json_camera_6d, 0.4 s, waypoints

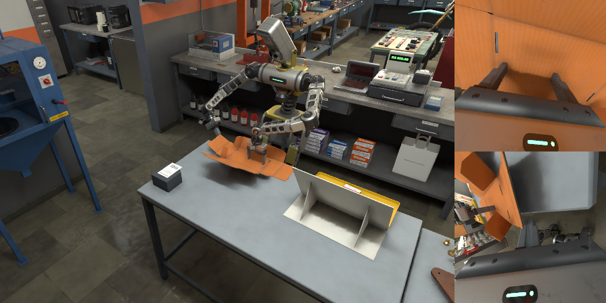R -49 -96 2010, 43 90 -11, -56 36 74, 0. L 174 50 1829, 2 83 56, -81 -31 50, 90. Base. Camera 1883, -3 -83 -56
{"right": {"position": [-0.049, -0.096, 2.010], "rotation": [-0.708, 0.255, -0.659, -0.563, 0.360, 0.744], "gripper": 0.000}, "left": {"position": [0.174, 0.050, 1.829], "rotation": [-0.588, 0.462, -0.664, -0.809, -0.311, 0.499], "gripper": 0.090}, "base": [0.000, 0.000, 0.000]}

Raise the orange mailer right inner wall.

{"right": {"position": [-0.020, -0.136, 1.948], "rotation": [-0.708, 0.257, -0.658, -0.561, 0.362, 0.745], "gripper": 0.000}, "left": {"position": [0.177, 0.059, 1.836], "rotation": [-0.596, 0.466, -0.654, -0.802, -0.314, 0.508], "gripper": 0.090}, "base": [0.000, 0.000, 0.000]}
